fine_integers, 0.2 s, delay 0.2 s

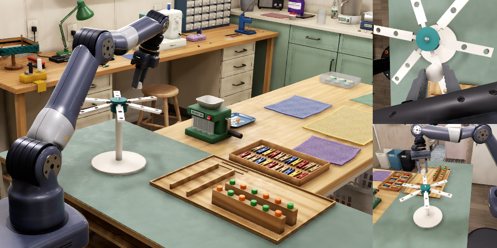R 611 191 318, -14 24 -96, 94 32 -5, 30. Base. Camera -689 -1161 869, 71 61 -35, 66 -75 4
61122,19091,31829,-16823,-23374,-1728,3046,0,0,0

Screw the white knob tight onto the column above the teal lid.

58420,25042,30976,-13338,-24821,-2222,0,2,-15,1
